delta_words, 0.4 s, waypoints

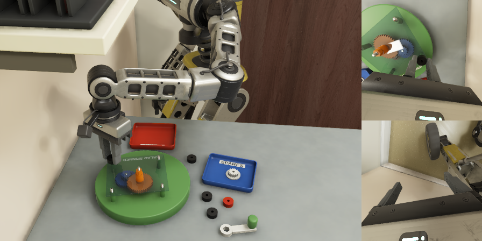R -88 1073 1535, 0 100 0, 45 0 -89, 110. L -168 613 713, 0 100 0, -81 0 59, 24. Base. Camera 1532, 0 58 82, 100 0 0

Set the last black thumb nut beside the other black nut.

R right 0 L right 0 ccw 16 close 24
